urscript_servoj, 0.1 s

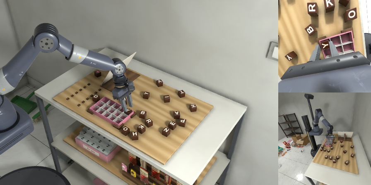R joints 40 55 64 -14 53 59, 492 -416 67, 0 -25 -97, -100 3 -1, 33. Torso joints 520. Base. Camera -382 -1138 1085, 62 46 -63, 60 -80 0
servoj([0.6938, 0.9543, 1.1140, -0.2452, 0.9195, 1.0384])
rq_move(179)
set_torso([0.520])
set_base([0.000, 0.000, 0.0000])

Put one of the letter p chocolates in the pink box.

servoj([0.6755, 0.9521, 1.0641, -0.2053, 1.0149, 1.1357])
rq_move(156)
set_base([0.000, 0.000, 0.0002])
